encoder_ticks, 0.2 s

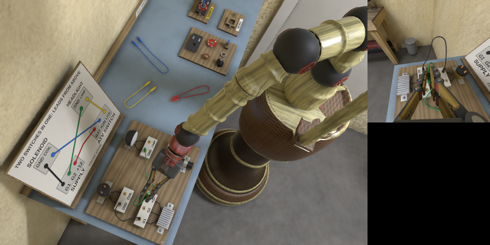R joints -49 15 64 72 123 27 27, 410 604 1038, 13 74 -66, 99 -12 6, 9. Torso joints 415. Base. Camera 368 780 2127, 3 -41 -91, -90 -40 15
1487,2215,2777,2871,3451,2356,2361,9,415,0,0,2048

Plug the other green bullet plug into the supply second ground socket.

1473,2285,2814,2782,3523,2413,2316,0,415,0,0,2048
